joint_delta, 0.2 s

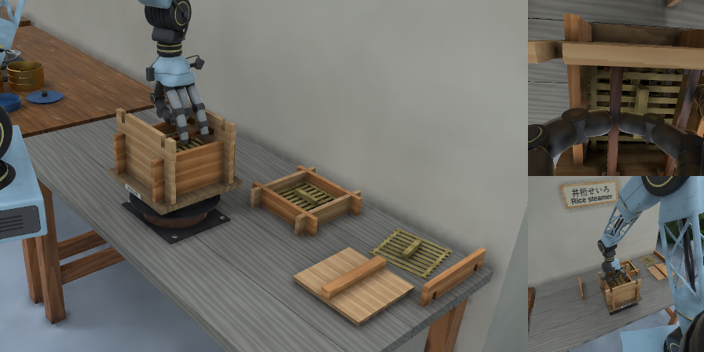R joints -24 20 4 121 -6 40 107, 535 238 244, 1 -4 -100, 27 -96 4, 5, tips 0 -16 158, 30 95 177, 0 12 160, -30 94 176. Torso joints 473. Base. Camera 79 -1117 847, 42 78 -46, 89 -44 6

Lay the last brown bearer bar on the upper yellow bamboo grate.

R500500500500500500500505t500496500i500502499m500503500r500502499 B500500500
